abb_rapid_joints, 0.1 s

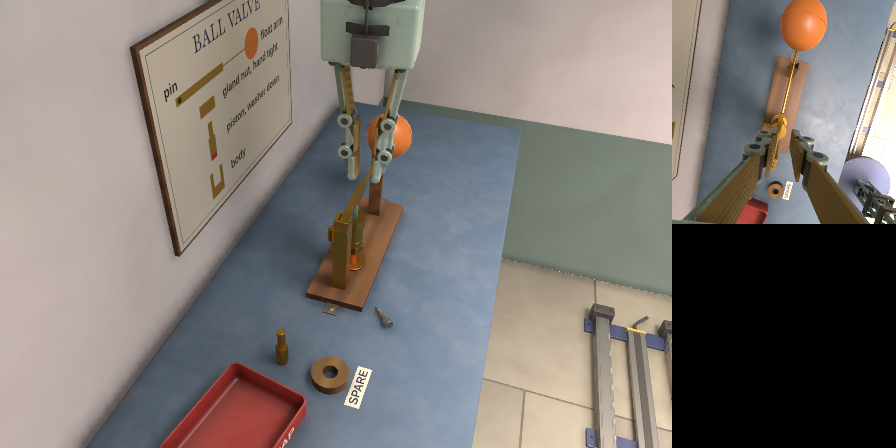R joints 34 46 82 0 54 50, 771 -499 204, -1 1 -100, -100 -10 1, 22. Torso joints 163. Camera 596 175 645, 24 -74 -63, -95 -32 2
MoveAbsJ [34.0,45.8,81.5,0.1,53.6,50.4], vmax, fine, tool0;
g_MoveTo 22.1;
Set_torso [163.4];

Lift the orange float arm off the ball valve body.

MoveAbsJ [34.4,47.4,79.9,0.2,52.9,54.3], vmax, fine, tool0;
